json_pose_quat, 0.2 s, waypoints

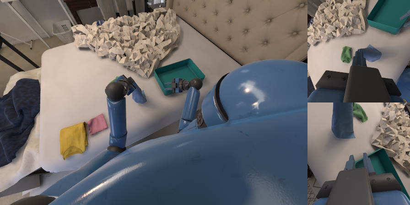R 465 -330 189, 67 42 -62, 74 -34 58, 28. L 509 -87 324, 65 -39 -66, -76 -36 -54, 1. Base. Camera 88 -29 809, 42 -22 -88, -45 -89 0
{"right": {"position": [0.465, -0.330, 0.189], "rotation": [0.057, 0.693, 0.573, 0.434], "gripper": 0.028}, "left": {"position": [0.509, -0.087, 0.324], "rotation": [0.053, -0.714, 0.564, -0.410], "gripper": 0.001}, "base": [0.000, 0.000, 0.000]}

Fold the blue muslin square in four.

{"left": {"position": [0.511, -0.066, 0.353], "rotation": [0.067, -0.699, 0.567, -0.432], "gripper": 0.000}}
